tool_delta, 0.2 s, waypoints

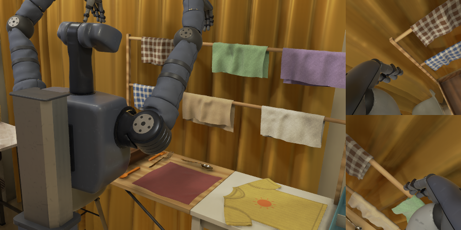R 100 42 1423, 0 100 0, 44 0 90, 96, tips 15 -12 123, 21 106 124, 4 106 125, -13 107 122, -28 104 102. L -333 24 1497, 0 100 0, -44 0 -90, 96, tips 15 12 123, 21 -106 124, 4 -106 125, -13 -107 122, -28 -104 102. Base. Camera 680, 1 28 96, 100 -4 0

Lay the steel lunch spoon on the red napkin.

R502500500500500500500 L498500500500500500500 B500500488
